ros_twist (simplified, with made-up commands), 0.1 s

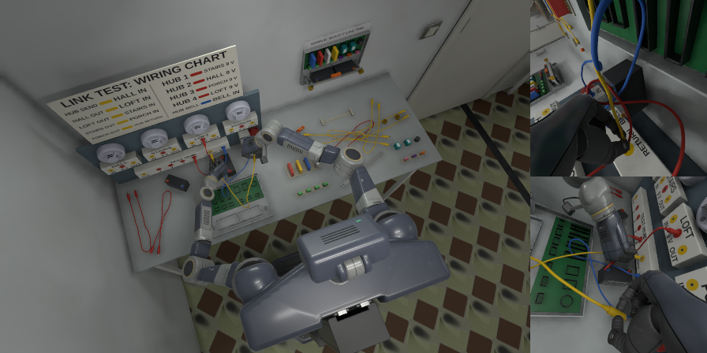R 595 64 163, -7 -16 -98, 42 89 -17, 0, tips 17 35 106, 19 55 109, 7 45 62, -10 43 56, -22 42 50. L 676 241 85, 93 15 -33, -6 96 26, 0, tips 15 -38 125, 17 -55 126, 6 -45 63, -10 -43 56, -22 -41 52. Base. Camera 11 177 1474, 35 -9 -93, -32 -95 -3

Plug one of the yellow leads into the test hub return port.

right_twist: {linear: {x: 0.000, y: 0.000, z: 0.000}, angular: {x: 0.00, y: 0.00, z: 0.00}}
right_gripper: {position: 0.001}
right_thumb: {thumb_x: 0.000, thumb_y: 0.000, thumb_z: 0.000}
right_index: {index_x: 0.000, index_y: 0.000, index_z: 0.000}
right_middle: {middle_x: 0.000, middle_y: 0.000, middle_z: 0.000}
right_ring: {ring_x: 0.000, ring_y: 0.000, ring_z: 0.000}
right_little: {little_x: 0.000, little_y: 0.000, little_z: 0.000}
left_twist: {linear: {x: 0.036, y: 0.002, z: -0.004}, angular: {x: 0.00, y: 0.00, z: 0.00}}
left_gripper: {position: 0.000}
left_thumb: {thumb_x: 0.000, thumb_y: 0.000, thumb_z: 0.000}
left_index: {index_x: 0.000, index_y: 0.000, index_z: 0.000}
left_middle: {middle_x: 0.000, middle_y: 0.000, middle_z: 0.000}
left_ring: {ring_x: 0.000, ring_y: 0.000, ring_z: 0.000}
left_little: {little_x: 0.000, little_y: 0.000, little_z: 0.000}
cmd_vel: {linear: {x: 0.000, y: 0.000}, angular: {z: 0.00}}
